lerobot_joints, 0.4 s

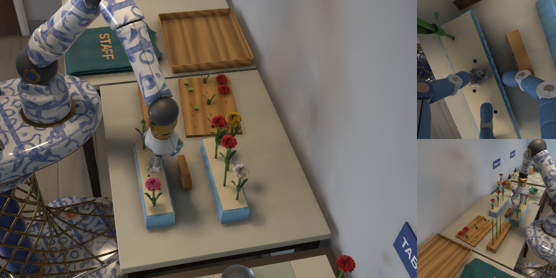R joints 36 34 -35 113 36 58 -20, 273 -311 130, 10 28 -96, 32 -92 -23, 48, tips 0 -32 147, 28 16 147, -28 16 147. Torso joints 566. Base. Camera -184 -1195 1225, 40 57 -72, 84 -54 4
{"j1.pos": 35.8, "j2.pos": 33.9, "j3.pos": -34.7, "j4.pos": 112.7, "j5.pos": 35.8, "j6.pos": 58.1, "j7.pos": -20.1, "grip.pos": 34, "thumb_x.pos": 0.0, "thumb_y.pos": -32.3, "thumb_z.pos": 147.0, "index_x.pos": 27.6, "index_y.pos": 15.9, "index_z.pos": 146.7, "middle_x.pos": -27.8, "middle_y.pos": 16.1, "middle_z.pos": 146.6, "t1.pos": 566.0, "forward.pos": 0.0, "left.pos": 0.0, "turn_left.pos": 0.0}

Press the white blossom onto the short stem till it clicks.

{"j1.pos": 38.4, "j2.pos": 36.9, "j3.pos": -36.3, "j4.pos": 110.5, "j5.pos": 38.9, "j6.pos": 64.9, "j7.pos": -9.8, "grip.pos": 34, "thumb_x.pos": 0.0, "thumb_y.pos": -32.2, "thumb_z.pos": 147.0, "index_x.pos": 28.2, "index_y.pos": 16.1, "index_z.pos": 146.9, "middle_x.pos": -28.5, "middle_y.pos": 16.4, "middle_z.pos": 146.7, "t1.pos": 565.9, "forward.pos": 0.0, "left.pos": 0.0, "turn_left.pos": 0.0}
